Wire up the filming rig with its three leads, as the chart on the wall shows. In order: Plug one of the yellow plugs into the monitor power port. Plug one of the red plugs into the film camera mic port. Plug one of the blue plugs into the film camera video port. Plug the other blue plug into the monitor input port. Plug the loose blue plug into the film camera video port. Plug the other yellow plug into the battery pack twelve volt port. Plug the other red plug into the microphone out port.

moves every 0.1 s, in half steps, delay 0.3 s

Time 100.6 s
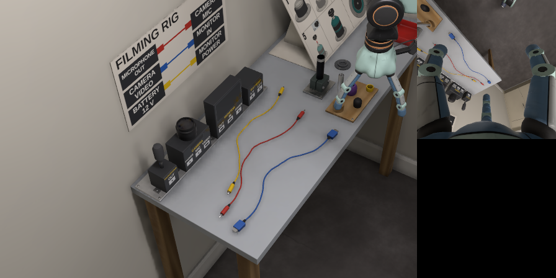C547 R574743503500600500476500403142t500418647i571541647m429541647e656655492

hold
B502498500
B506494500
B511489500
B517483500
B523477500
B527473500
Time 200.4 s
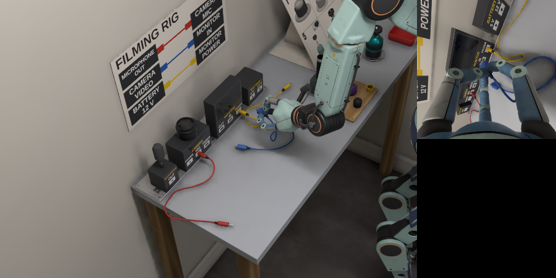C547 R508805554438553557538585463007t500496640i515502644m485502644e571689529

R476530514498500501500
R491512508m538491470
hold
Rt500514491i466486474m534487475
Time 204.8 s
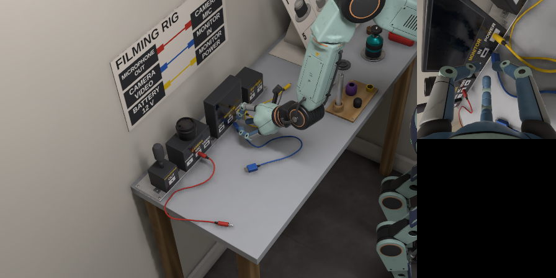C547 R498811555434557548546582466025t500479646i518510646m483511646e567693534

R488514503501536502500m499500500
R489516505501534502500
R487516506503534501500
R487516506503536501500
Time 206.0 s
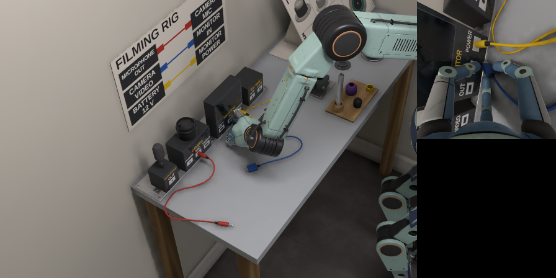C547 R493823561468555577521584449020t500482645i515509645m485509645e557715527

Ri473485480m527485480
Rt500519488i472488479m528487478
R502504499t500515491i471490479m530490478
Ri471490478
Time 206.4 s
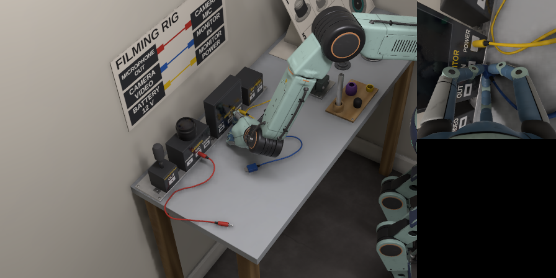C547 R492823561468554577521584450005t500491642i511502642m489503642e557715527

hold
Ri470491478
Rm531491477
R505502489
R510500479499498498500t500514491i470491477m531491476
R512498468500486500500
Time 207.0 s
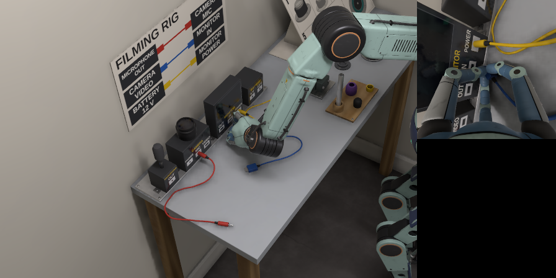C547 R492822561468554578520584450004t500492641i510502642m489502642e557715527

R515498461500474500500t500513492i469491476m532491475
R519498453500466500500
R520500450499464498500t500512493i468491475
R516500460499470498500t500511493m533490474
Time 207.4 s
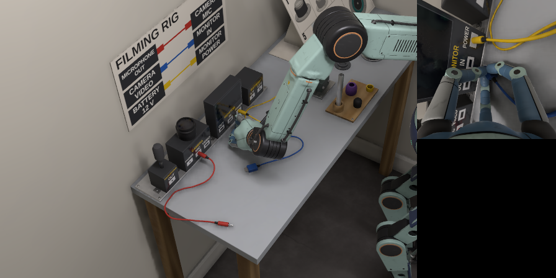C547 R495822555460554574526584452003t500493641i510502643m489503643e559712524

R511504473500480500500i468491474
hold
R501502497t500510494i467491474
Rm534491473
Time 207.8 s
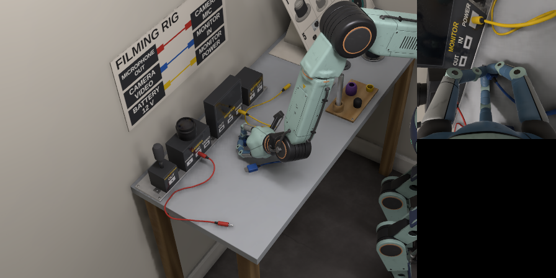C547 R498822546446555564535584458003t500493641i510503643m489503643e561708521

Ri467491473
Rt500508495i470494478m531493478
Rt500505497i472496481m528495481
R500500500t500503498i480494487m520493487
Rt500501500i492499497m508499497
R500498500t500499500i501500500m499500500
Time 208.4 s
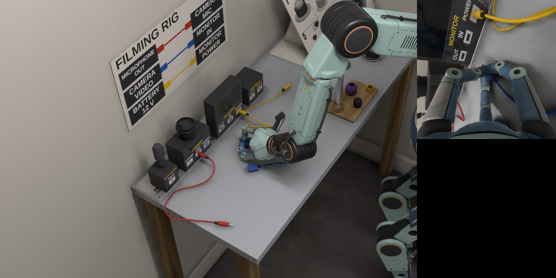C547 R498822546444554563536584459004t500493641i510503643m489503643e561708521

R500494500t500498500i502502500m498502500
R500494500t500501499i500500499m500500499
R500490500t500499500i501501500m499501500
R501486502t500494501i505504500m496503500
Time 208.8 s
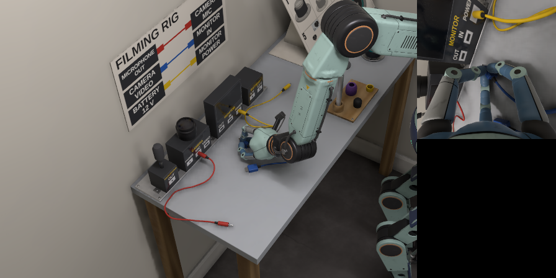C547 R498822545445554563536584459008t500491642i513503644m487504644e562707521

R503488505t500488503i509508502m491507502
R508492509t500487504i509508503m492508503
R512498511t500490504
R512500511t500493503i503503502
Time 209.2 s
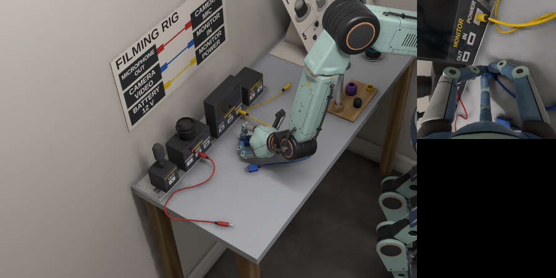C547 R498819546445554563536584459018t500485643i517507644m483507644e563705522

R510500510t500496501
R509498506
R511488495i500501500m499501500
R515478483
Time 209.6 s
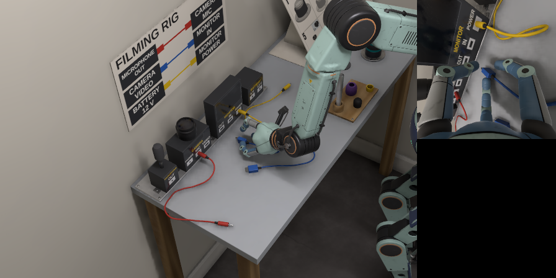C547 R501819548445554563536584459035t500475647i523512647m478512646e563704523

R521476474
R523480473
R515488483
hold
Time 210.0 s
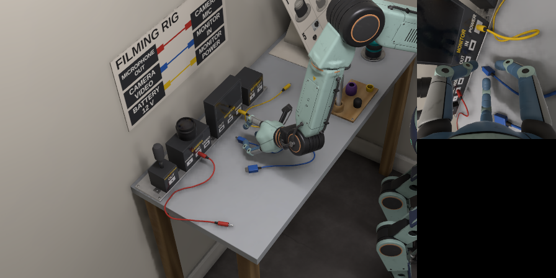C547 R505814544444554563536584459037t500474646i523513647m477513646e566700521

hold
hold
R481508511499484498500
R461516521498470497500
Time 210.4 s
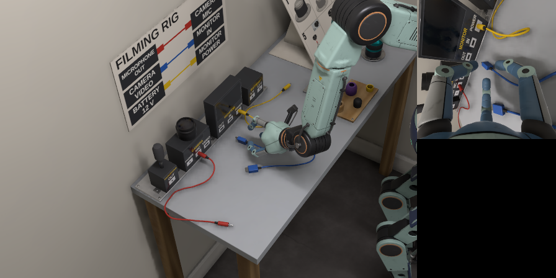C547 R506814543445554563536584459037t500474646i523513647m477513646e567698520

R455522526495466496500
R457522522495468496500
R467516508497478499500
R478510496
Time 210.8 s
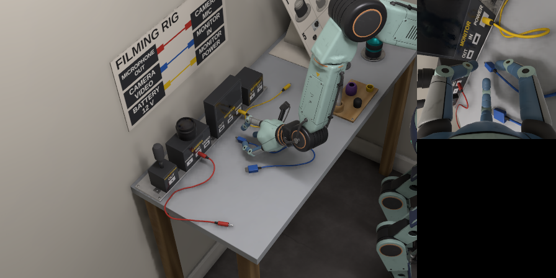C547 R499816546436556552544583465037t500474646i523513647m477513646e565699526

R485504488500498500500
R488500486
R491500487
R497498488
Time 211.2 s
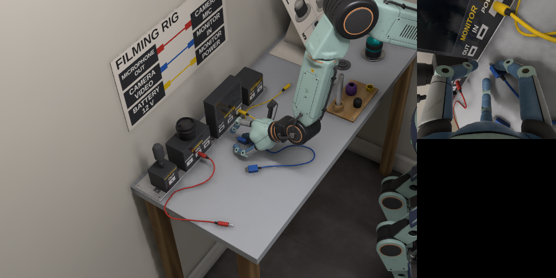C547 R493819546432557545548582468037t500474646i523513647m477513646e563701529

R520486484
R544478480
R556478479
R554484480
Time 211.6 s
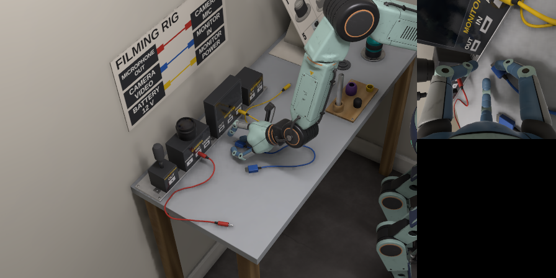C547 R495817542432557545548582468037t500474646i523513646m477513646e564700527

R533492488
hold
hold
hold
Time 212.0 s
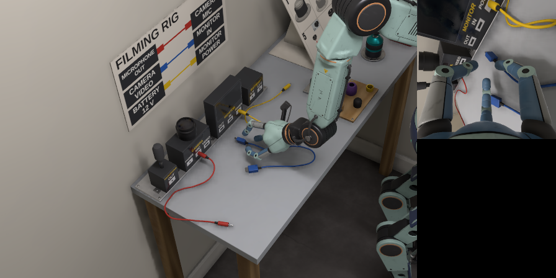C547 R504814539431557545548582468037t500474646i523513646m477513646e568695524

R469502494
R440504490
R436508498
R445512508
